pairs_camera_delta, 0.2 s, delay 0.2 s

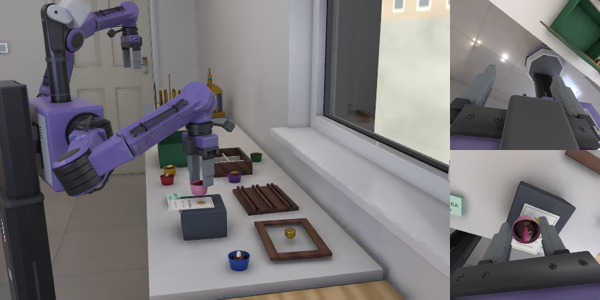R -62 76 1211, 2 97 25, 65 18 -74, 47. L -388 -354 1938, 2 97 25, 56 20 -80, 94. Base. Camera 509, -2 -97 -25

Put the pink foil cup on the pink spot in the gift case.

R: position x=+15 y=-32 z=+121 rotation rx=+0.1 ry=-3.6 rz=-0.7 grip=-2 | L: position x=+0 y=+0 z=+0 | base forward=+0 left=+0 turn_left=+0.0
